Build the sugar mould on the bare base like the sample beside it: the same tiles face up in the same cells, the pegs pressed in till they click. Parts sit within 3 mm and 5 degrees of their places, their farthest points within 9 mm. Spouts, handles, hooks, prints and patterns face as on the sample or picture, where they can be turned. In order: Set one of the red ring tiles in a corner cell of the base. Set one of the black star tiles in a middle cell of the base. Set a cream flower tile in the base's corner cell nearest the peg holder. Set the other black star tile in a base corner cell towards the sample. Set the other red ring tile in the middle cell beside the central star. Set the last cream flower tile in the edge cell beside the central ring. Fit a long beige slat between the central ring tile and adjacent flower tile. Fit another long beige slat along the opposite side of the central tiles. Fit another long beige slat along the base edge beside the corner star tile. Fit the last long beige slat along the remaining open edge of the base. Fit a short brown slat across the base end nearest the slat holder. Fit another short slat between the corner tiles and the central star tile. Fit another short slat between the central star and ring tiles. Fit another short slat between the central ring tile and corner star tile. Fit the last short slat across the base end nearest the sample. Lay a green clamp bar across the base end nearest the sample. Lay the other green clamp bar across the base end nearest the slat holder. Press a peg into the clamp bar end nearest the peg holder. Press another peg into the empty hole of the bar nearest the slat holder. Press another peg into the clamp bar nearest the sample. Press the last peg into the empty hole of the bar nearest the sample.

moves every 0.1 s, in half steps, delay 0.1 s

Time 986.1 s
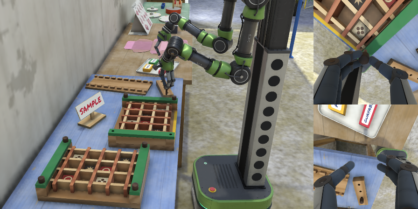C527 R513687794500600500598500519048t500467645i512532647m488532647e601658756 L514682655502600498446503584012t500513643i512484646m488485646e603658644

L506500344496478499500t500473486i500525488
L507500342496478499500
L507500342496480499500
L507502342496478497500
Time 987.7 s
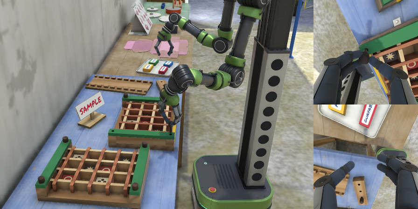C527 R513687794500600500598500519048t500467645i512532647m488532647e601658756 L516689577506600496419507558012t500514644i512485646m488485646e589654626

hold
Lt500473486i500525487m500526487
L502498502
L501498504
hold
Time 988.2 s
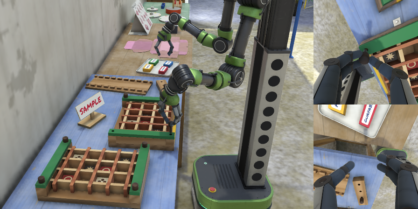C527 R513687794500600500598500519048t500467645i512532647m488532647e601658756 L516689577506600495419507558012t500514644i512485646m488485646e589655626

hold
hold
L502504500502500502500
L504510501504500503500
L504516501
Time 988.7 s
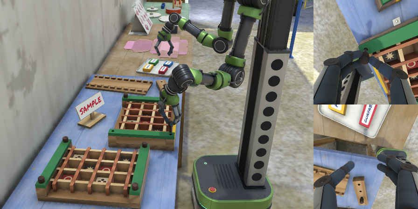C527 R513687794500600500598500519048t500467645i512532647m488532647e601658756 L516689577505600496419507558012t500514644i512485646m488485646e589655626

L504518501
L502520500
L500520500
L500520500
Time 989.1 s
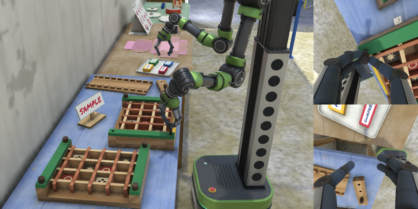C527 R513687794500600500598500519048t500467645i512532647m488532647e601658756 L517692577505600497419505558012t500514644i512485646m488485646e590655627

L502520500
L502524500
L502526500
L502522500
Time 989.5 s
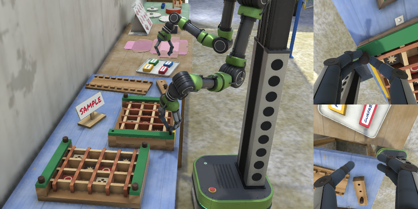C527 R513687794500600500598500519048t500467645i512532647m488532647e601658756 L516696577504600497419505558012t500514644i512485646m488485646e590655627

L504514501
L504512501
hold
hold
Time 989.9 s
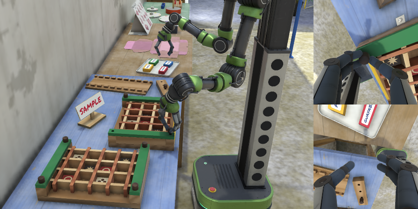C527 R513687794500600500598500519048t500467645i512532647m488532647e601658756 L516698577504600497419505558012t500514644i512485645m488485646e590655627

L504514501
L504518501
L504520501
L504522501
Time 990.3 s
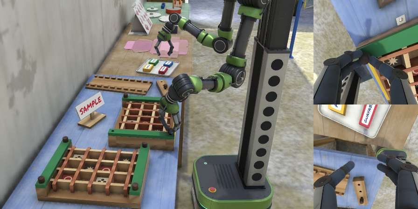C527 R513687794500600500598500519048t500467645i512532647m488532647e601658756 L516699577504600497419505558012t500514644i512485645m488485646e590655627

L504522501
L504522501t500474487i500525487
L504518501
hold
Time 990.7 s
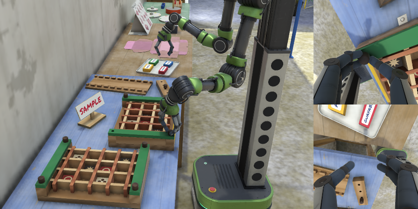C527 R513687794500600500598500519048t500467645i512532647m488532647e601658756 L516701577504600497419505558012t500514644i512485645m488485646e590655628

hold
L502510500
L504506501
L504500501
L504496501
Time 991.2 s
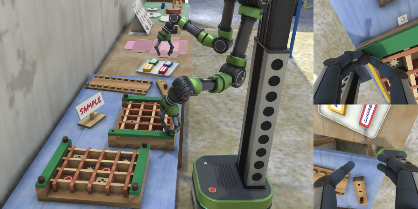C527 R513687794500600500598500519048t500467645i512532647m488532647e601658756 L516701577504600497419505558012t500514644i512485645m488485646e590655628

hold
hold
hold
hold
L502498500t500480491i500519491m500520491
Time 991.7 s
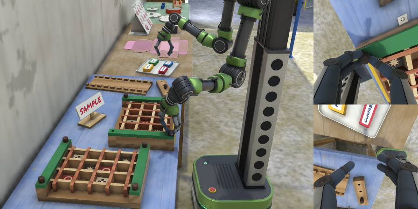C527 R513687794500600500598500518048t500467645i512532647m488532647e601658756 L516701577504600497419505558012t500514644i512485645m488485646e591655628

L502500500t500493498i500507498m500507498
Lt500501500i500499500m500499500
Lt500502500i500498500m500498500
Lt500503500i500497500m500497500
Lt500503500i500496500m500496500
Lt500506500i500494500m500494500
Li500496500
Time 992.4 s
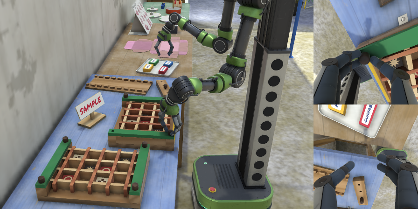C527 R513687794500600500598500519048t500467645i512532647m488532647e601658756 L516701577504600497419505558020t500518645i512481646m488482646e590655628

L502496500t500504501
L502484500t500502501
L502464502
L500446520
